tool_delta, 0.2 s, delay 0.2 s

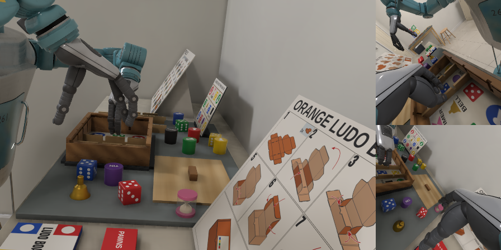R -147 162 583, 0 100 0, 91 0 41, 96, tips 15 -12 123, 21 106 124, 4 106 125. L -171 276 908, -3 100 -4, -1 4 100, 12, tips 15 -34 124, 21 -60 126, 4 -60 126. Base. Camera 347, 3 26 96, 99 -10 0

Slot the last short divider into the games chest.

R500500500 L500577460499499498501t500501500i500501500m500500500 B500500500
